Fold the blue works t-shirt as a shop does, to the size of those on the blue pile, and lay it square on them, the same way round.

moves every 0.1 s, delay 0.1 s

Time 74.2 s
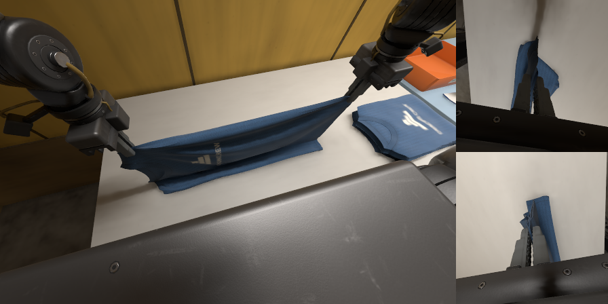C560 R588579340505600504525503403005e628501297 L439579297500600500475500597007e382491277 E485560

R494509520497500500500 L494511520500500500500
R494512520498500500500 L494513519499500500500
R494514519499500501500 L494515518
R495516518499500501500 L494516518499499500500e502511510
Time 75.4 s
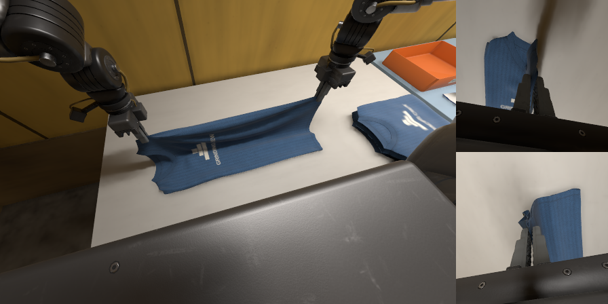C560 R582600362502600495525494403005e614512320 L432601319502600494475506597007e384509291 E485560

R495520516499500500500e489516516 L495519516499500500500
R495519516499500500500e489518516 L494519516499500499500
R495519516499501500500e487517516 L495519516499500499500
R495519516499500500500e484512515 L495519516499500500500
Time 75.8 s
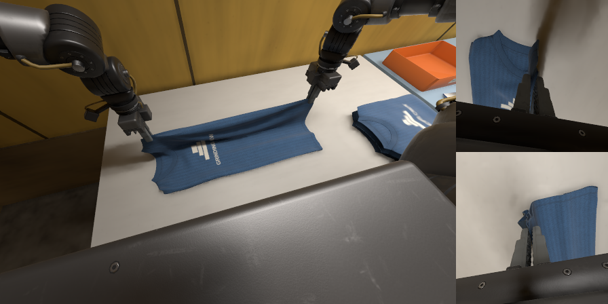C560 R580609369502600492525492404005e609518327 L430609326502600492475508597007e385515295 E485560

R495518516498500500500 L495519516498500500500
R495518516 L495518516
R495519516499500499500 L495519516498500500500
R495519516499500499500e482520515 L495519516
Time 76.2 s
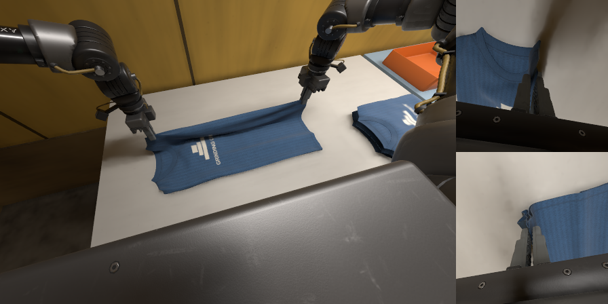C560 R578616376502599490525489404005e601523334 L428616332503599490475510596007e389521300 E485560

R495519517498500499500 L495519516499500499500
R496520516 L495519516499500499500
R495519516499500500500 L495519516498500499500
R496517515498500500500 L495518515498500500500
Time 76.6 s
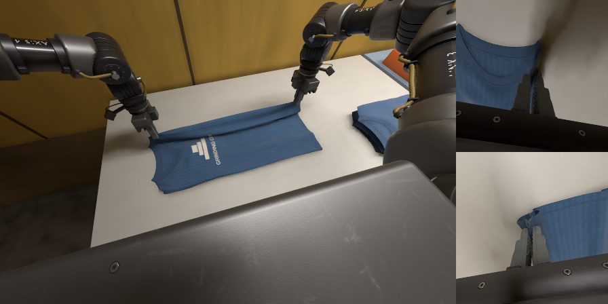C560 R576625383503599487525487404005e593531339 L426624339504599487475513596007e392528303 E485560

R496516514498500499500 L496516514498500500500
R497514513499500499500 L497513512
R498511510499500499500 L497511509499500500500
R498508507 L498508507499500500500
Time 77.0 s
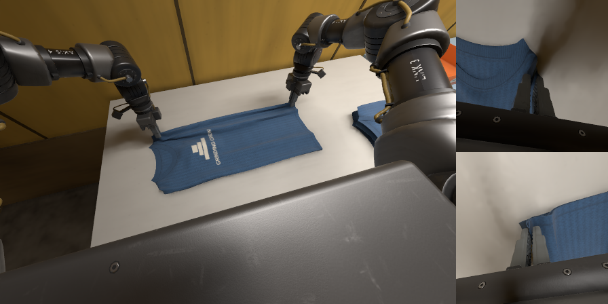C560 R574631388504599484524484404005e583537343 L425631344504599484476516596007e397533306 E485560

R498506505499500500500e487512504 L499506505
Re494510502 L499504503
L500501501500500500500
hold
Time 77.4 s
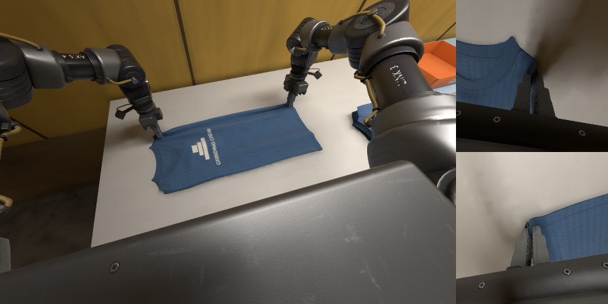C560 R574633390504598483524482405005e580541344 L424633347504599483476517595007e399535307 E485560

hold
hold
hold
hold
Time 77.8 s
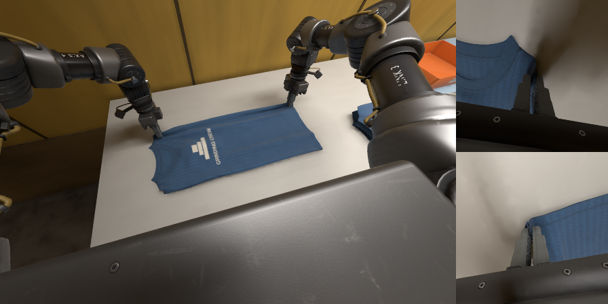C560 R574633390504598483524483405005e580540345 L425633347504599484476517595007e399534308 E485560

hold
R500500500500500500515 L499500500500500500513
hold
hold
hold
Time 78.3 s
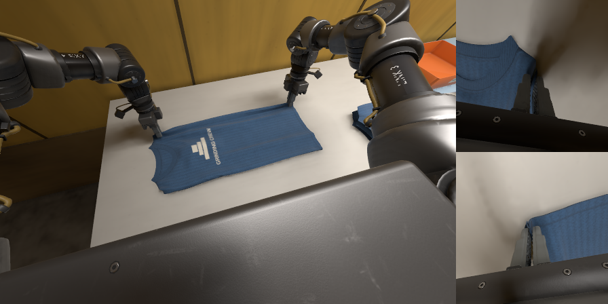C560 R574633390504598483524482405012e580541345 L424633347504599484476517595019e399534308 E485560

hold
hold
R499499501501500500513 L500500500500500500513
R499499504502500500500 L499499503502500500500
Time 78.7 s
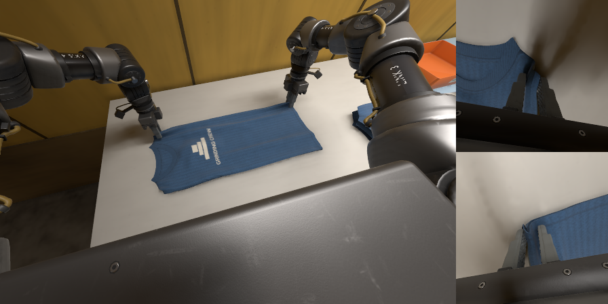C560 R574633390504599483524483405033e580540345 L424633347504599483476517595033e399534308 E485560

R498499507504500501513 L499499507504500501514
R498499508506500502500 L498498509506500502500
R498498508507500502515 L498498508507500502514
R499497507507500502500 L498496507507500501500e495492497
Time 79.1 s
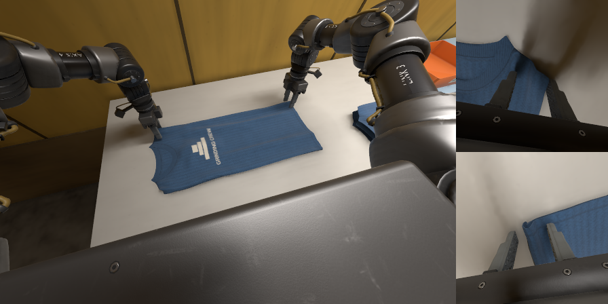C560 R573633393503599489525489404053e582540344 L424632349502599490475511596054e398534307 E485560

R498493507507500502500 L498494507507500501500e496490497
R498488506506500502500 L498488506506500502500e495489496
R499482503504500501500 L499483503505500501500e494488495
R500477500 L500477500
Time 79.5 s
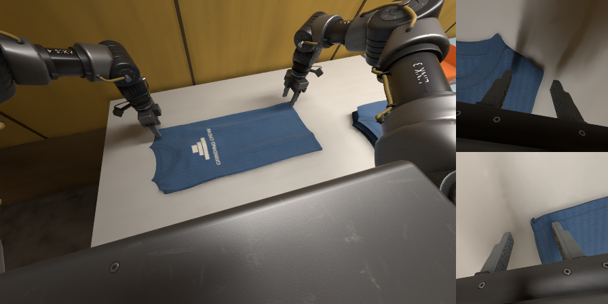C560 R572628396500600499525499403061e589536341 L423628352500600499475501597060e395529305 E485560

R501474496501500500500 L500474497
R501474493 L501474493
R502477493 L502478492
R502487495 L502487495
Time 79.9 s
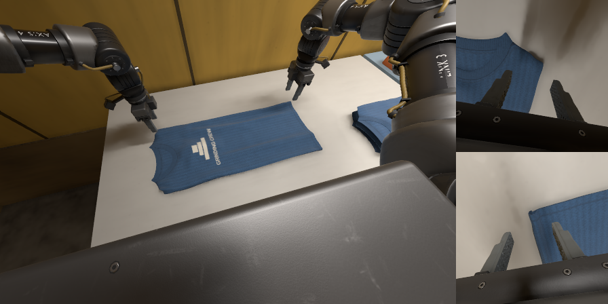C560 R573618394500600500525500403061e593529339 L423618350500600500475500597060e393522302 E485560

hold
hold
hold
hold
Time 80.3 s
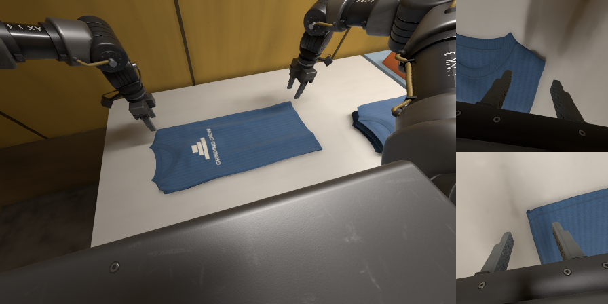C560 R573617393500600500525500403061e594529338 L424617350501600500475500597060e393522302 E485560

B499500493
B495500478
B492500460
R504500499 L503499499500500501500 B489501446
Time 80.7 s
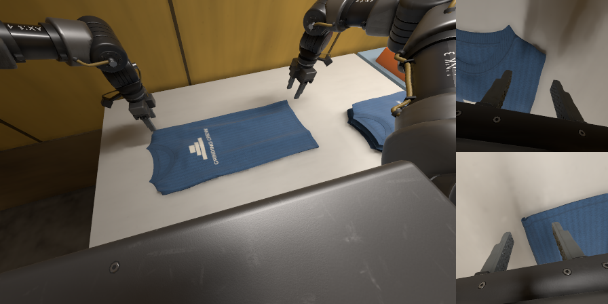C560 R573617393501600500525499403061e594529338 L424617350501600500475500597060e394522302 E485560

L504498500 B488501439
R502500499 L502499500 B488501441
R499499499 B490500451
B493500467
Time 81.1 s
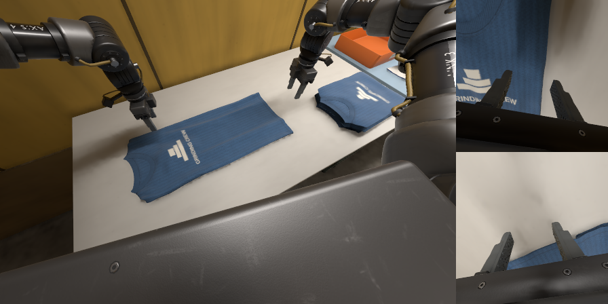C560 R573617393500600500525500403061e593529339 L424617350500600500475500597060e393522303 E485560

L497501500
R496500501 L497501499
hold
hold
